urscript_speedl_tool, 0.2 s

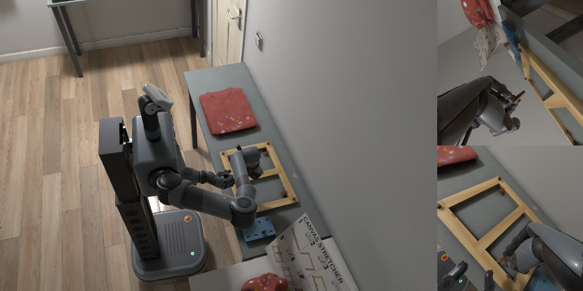R 158 1454 913, -41 89 -19, 79 45 41, 0, tips 16 36 124, 24 50 125, 6 44 65, -13 42 58. L 87 1445 922, 75 18 63, -64 1 77, 18, tips 16 -23 124, 26 -70 125, 6 -44 74, -13 -40 66. Base. Camera 1575, 1 79 61, 100 -2 0

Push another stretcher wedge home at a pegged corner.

speedl(in_tool([0.150, 0.034, -0.021, 0.28, 0.25, 0.53]), a=5) # right
rq_move(255) # right
set_thumb([0.000, 0.000, 0.000]) # right
set_index([0.000, 0.000, 0.000]) # right
set_middle([0.000, 0.000, 0.000]) # right
set_ring([0.000, 0.000, 0.000]) # right
speedl(in_tool([0.001, 0.002, 0.072, 0.00, 0.00, 0.00]), a=5) # left
rq_move(208) # left
set_thumb([0.000, 0.000, 0.000]) # left
set_index([0.000, 0.000, 0.000]) # left
set_middle([0.000, 0.000, 0.000]) # left
set_ring([0.000, 0.000, 0.000]) # left
set_base([0.000, 0.000, 0.00])
